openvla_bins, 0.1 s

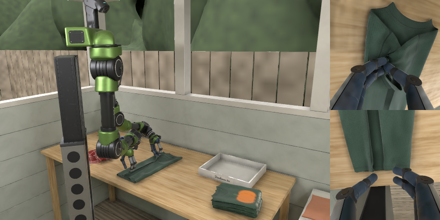R -233 366 1736, 3 97 25, 79 13 -59, 32, tips 0 -25 146, 12 24 146, -12 24 147. L -48 332 2049, 29 96 3, 74 -20 -64, 0, tips 0 6 146, 12 -5 148, -12 -5 147. Base. Camera 1659, -2 -97 -25

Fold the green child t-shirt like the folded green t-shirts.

128 128 128 128 128 128 64 128 128 128 128 128 128 128 128 128 128 128 128 131 128 130 1 128 138 133 128 119 132 128 119 132 128 128 128
